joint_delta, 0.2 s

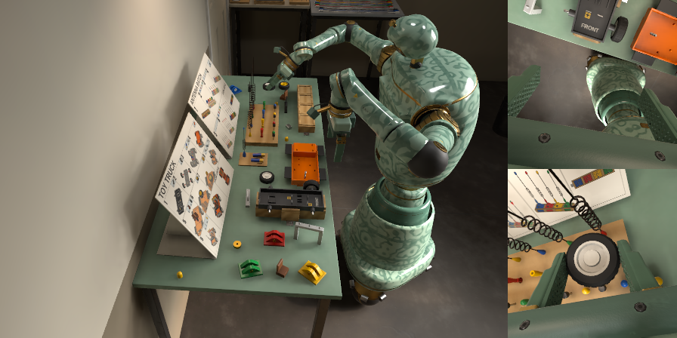R joints 106 74 -96 116 -138 63 45, 586 -348 146, 68 7 -73, -9 -98 -18, 55. L joints 138 60 -97 115 164 -131 105, 421 277 285, 0 0 -100, 0 -100 0, 110. Torso joints 232. Base. Camera 684 1204 1017, -1 -75 -66, -100 2 0

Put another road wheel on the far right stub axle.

R506457502563489540669490 L499500500500499501500500 B500500500
